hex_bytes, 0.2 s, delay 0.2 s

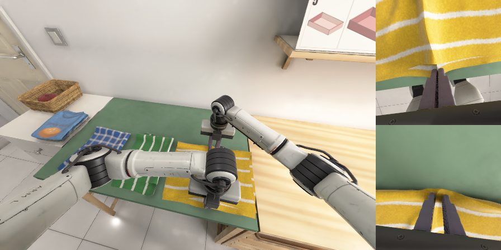R 119 545 383, 0 100 2, 98 0 -20, 18. L 69 519 140, 0 100 0, 98 0 -21, 2. Base. Head 0 45. Camera 1339, 0 71 71, 100 0 0

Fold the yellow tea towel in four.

80A7FD80C7FB7F9801DDD800800800800800800FEB800800800800800
